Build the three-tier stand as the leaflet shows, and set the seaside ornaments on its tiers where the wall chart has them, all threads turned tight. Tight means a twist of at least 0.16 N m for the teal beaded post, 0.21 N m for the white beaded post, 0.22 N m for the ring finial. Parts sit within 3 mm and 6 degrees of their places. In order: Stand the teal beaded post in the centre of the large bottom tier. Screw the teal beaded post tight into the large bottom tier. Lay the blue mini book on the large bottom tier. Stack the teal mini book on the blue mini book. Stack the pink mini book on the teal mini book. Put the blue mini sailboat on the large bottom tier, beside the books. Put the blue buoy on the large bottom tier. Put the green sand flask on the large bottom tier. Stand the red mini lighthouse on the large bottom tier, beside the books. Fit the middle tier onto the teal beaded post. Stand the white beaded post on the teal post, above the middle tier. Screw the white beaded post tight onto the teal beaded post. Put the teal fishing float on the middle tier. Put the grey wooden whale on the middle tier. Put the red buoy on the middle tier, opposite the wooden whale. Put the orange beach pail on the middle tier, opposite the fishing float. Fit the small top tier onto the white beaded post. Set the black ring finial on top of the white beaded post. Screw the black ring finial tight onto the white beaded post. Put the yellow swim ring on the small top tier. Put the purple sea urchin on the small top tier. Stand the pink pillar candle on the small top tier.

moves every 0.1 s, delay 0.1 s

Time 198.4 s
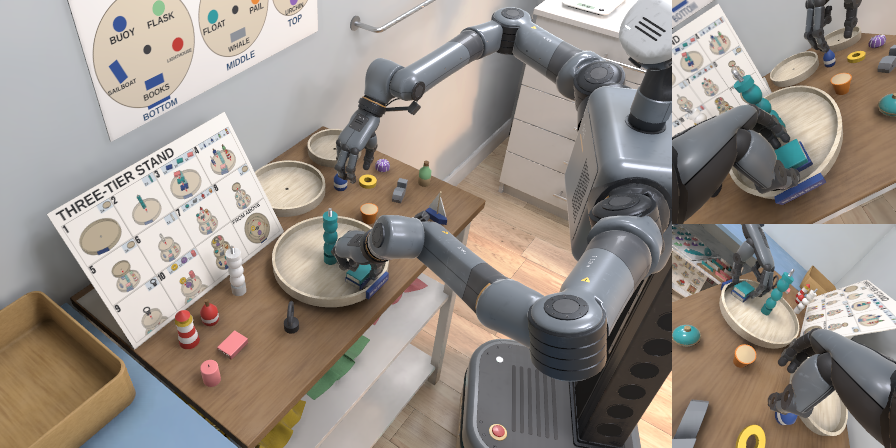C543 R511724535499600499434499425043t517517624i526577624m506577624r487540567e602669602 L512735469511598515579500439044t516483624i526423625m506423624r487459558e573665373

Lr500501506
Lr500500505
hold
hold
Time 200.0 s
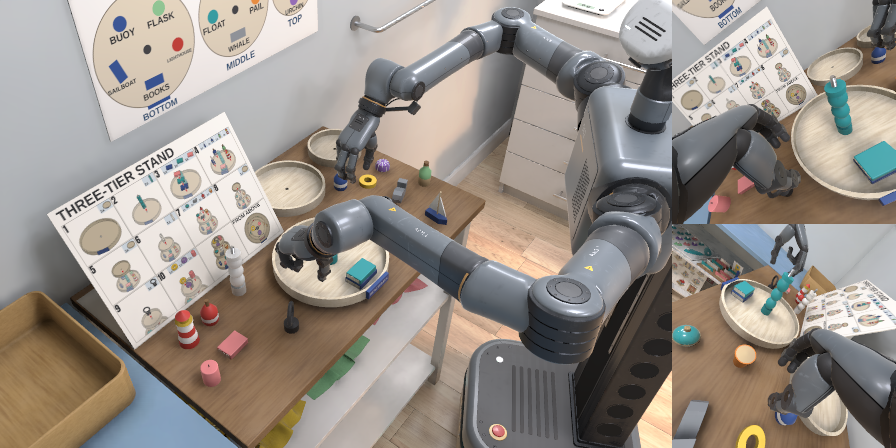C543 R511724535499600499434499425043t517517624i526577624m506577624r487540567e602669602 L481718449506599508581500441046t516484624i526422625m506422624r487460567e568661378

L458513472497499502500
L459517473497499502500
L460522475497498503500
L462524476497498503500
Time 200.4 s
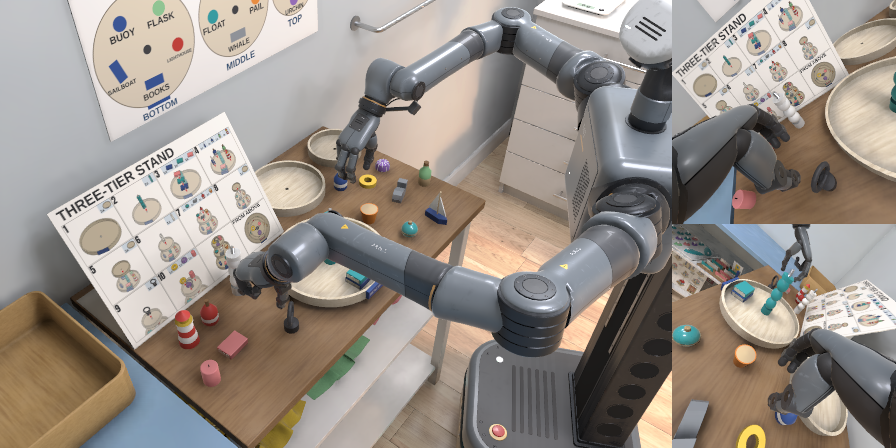C543 R511724535499600499434499425043t517517624i526577624m506577624r487540567e602669602 L462724437503600505582500442046t516484624i526422625m506422624r487460567e560667385

L469523479497499502500
L476519484498499502500
L487510492
L496503498
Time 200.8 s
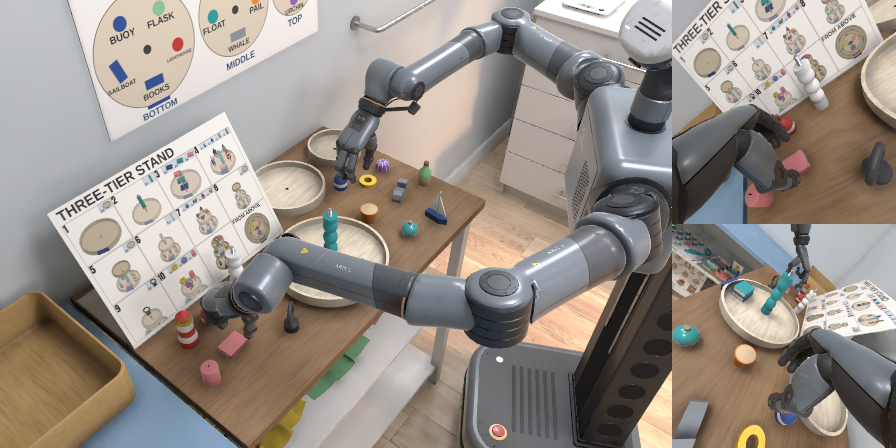C543 R511724535499600499434499425043t517517624i526577624m506577624r487540567e602669602 L449734429501600501583500444046t516484624i526422625m506422624r487460567e554673393

hold
hold
L500510500
L500520500
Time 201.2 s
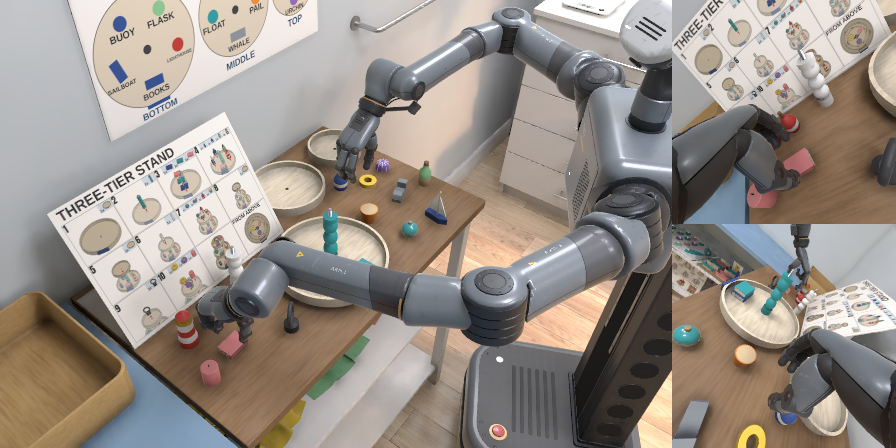C543 R511724535499600499434499425043t517517624i526577624m506577624r487540567e602669602 L449735429500600501583501444046t516484624i526422625m506422624r487460567e554674393

L500522500e499505503
L500518499e498503503
L500510500e499505502
hold
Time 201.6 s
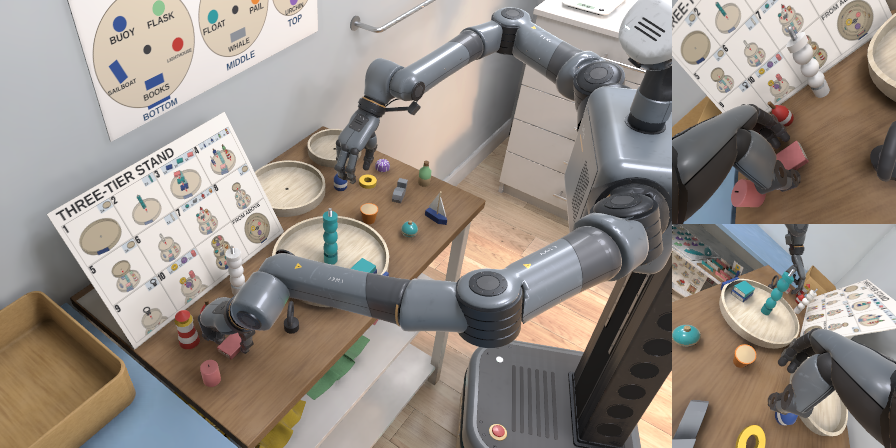C543 R511724535499600499434499425043t517517624i526577624m506577624r487540567e602669602 L449743428500600501583501444046t516484624i526422625m506422624r487460567e553677394

hold
Lt500497500i500503500m500503500
Lt500495500i500505500m500505500
Lt500495500m500505500
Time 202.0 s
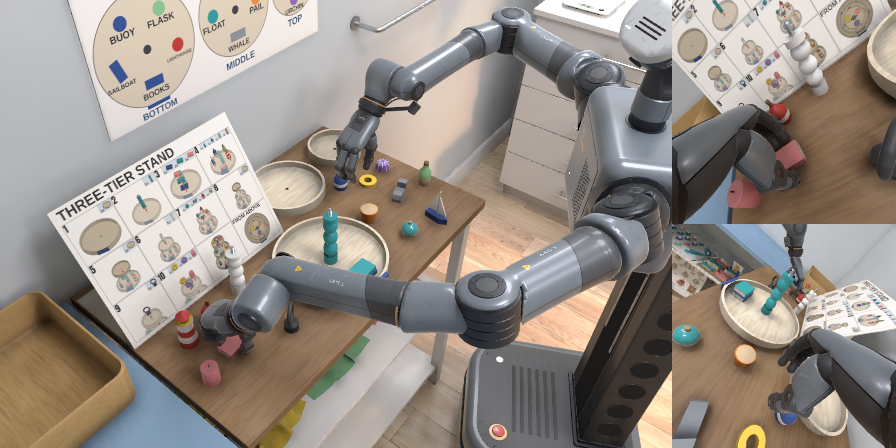C543 R511724535499600499434499425043t517517624i526577624m506577624r487540567e602669602 L449743428500600501583501444043t517483624i526423625m506423624r487460567e553677394

Lt500495500i500505500m500505500
Lt500496500i500505500m500505500
Lt500496500i500505500m500505500
Lt500499500i500501500m500501500
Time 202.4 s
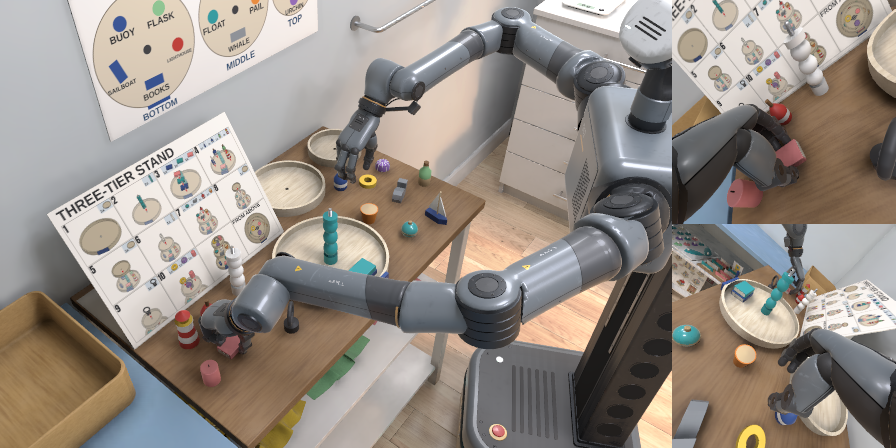C543 R511724535499600499434499425043t517517624i526577624m506577624r487540567e602669602 L449743428500600501583501444033t517478624i526429625m506429625r487460567e553677394

Lt501494498i500501499m500501499r500500499
Lt501490498i500503499m500503499r500500497
Lt501489498i500505499m500504499
Lr500500497
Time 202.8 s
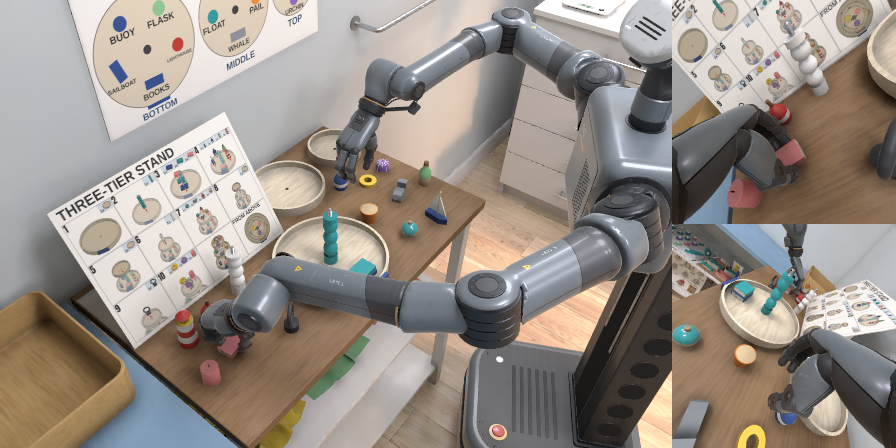C543 R511724535499600499434499425043t517517624i526577624m506577624r487540567e602669602 L449743428500600501583501444031t517477623i526429624m506429625r487460565e553677394

Li500506499m500506498r500500497
Lr500500497
Lr500500497
hold
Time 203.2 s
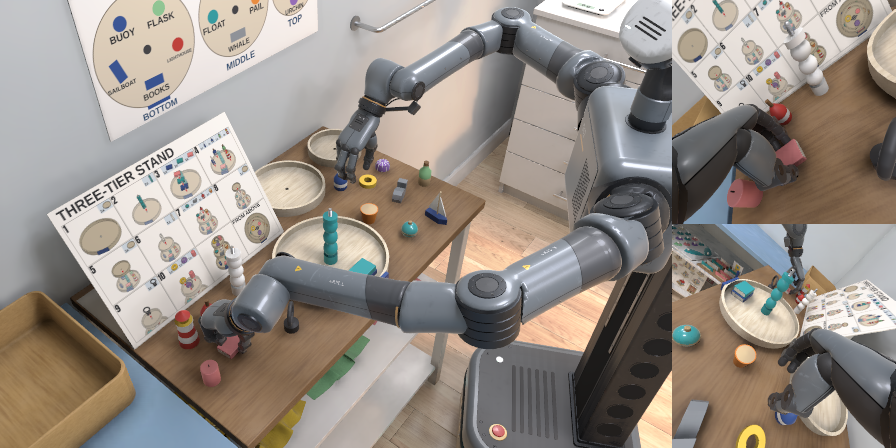C543 R511724535499600499434499425043t517517624i526577624m506577624r487540567e602669602 L449743428500600501583501444031t517477624i526429625m506430624r487460561e553677394

L501498500m500505499r500499497
L504484503
L509469506
L518462511499501500500r500499499
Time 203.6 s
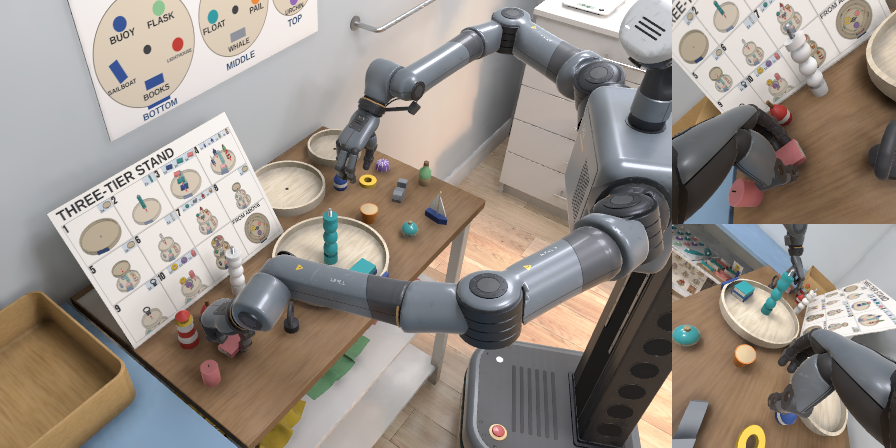C543 R511724535500600499434499425043t517517624i526577624m506577624r487540567e602669602 L450738429500600501583501444031t517477624i526429625m506430625r487459558e555673391

L526462517
L532466521500501500500e518476480
L536471523
L539479525501502499500
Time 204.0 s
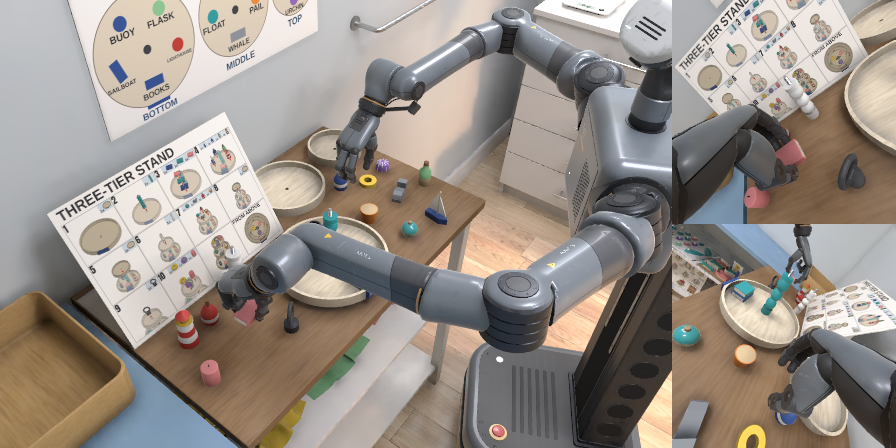C543 R511724535500600499434499425043t517517624i526577624m506577624r487540567e602669602 L462723437499600500582501443031t517477624i526429625m506430625r487458557e563664382

L541485527
L542488528
L543491528500502499500
L543492528
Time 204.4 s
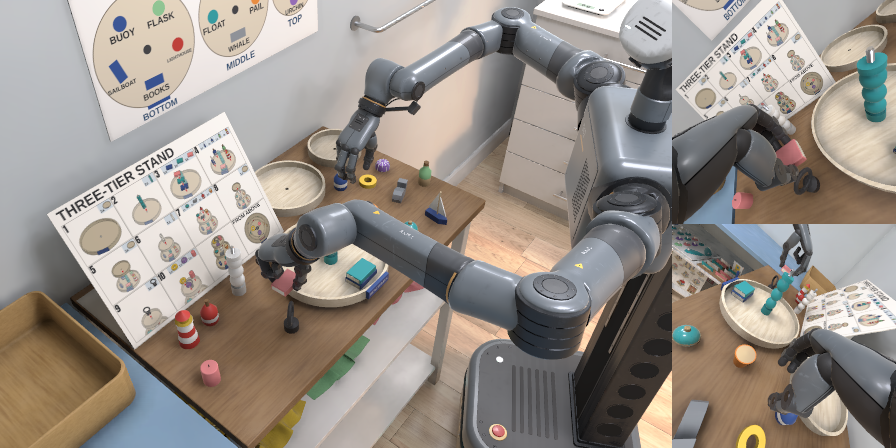C543 R511724535500600499434499425043t517517624i526577624m506577624r487540567e602669602 L480717449500600501581501441031t517477624i526429625m506430625r487458557e570659377

L543491528
L543491528501502500500
L542495527
L536511523500501499500
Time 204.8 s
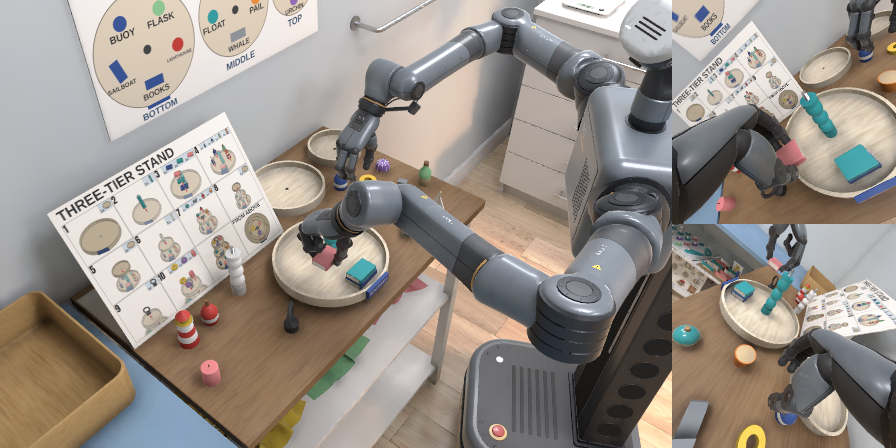C543 R511724535500600499434499425043t517517624i526577624m506577624r487540567e602669602 L499713461500600501579501439031t517477624i526429625m506430625r487458557e574657374

L529527519500501499500e498505500
L521532514
L514527510500501499500
L508516505
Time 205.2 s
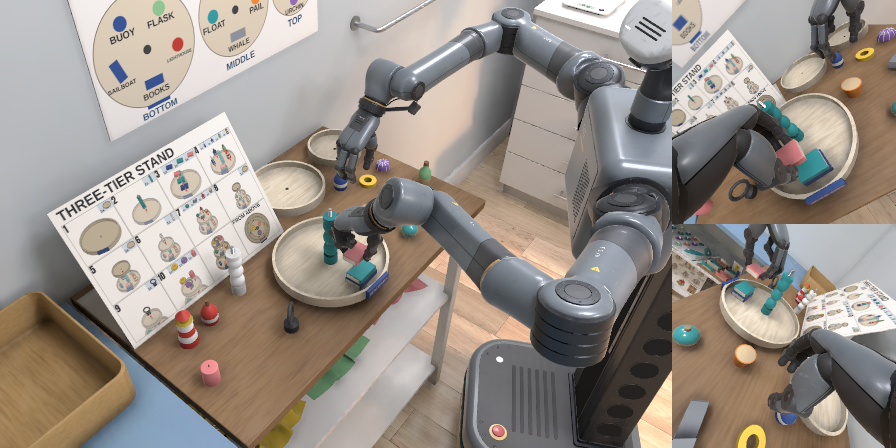C543 R511724535500600499434499425043t517517624i526577624m506577624r487540567e602669602 L511723468501600501579500438031t517477624i526429624m506430625r487458557e573661374

L503506502
hold
hold
L500507499501501500500
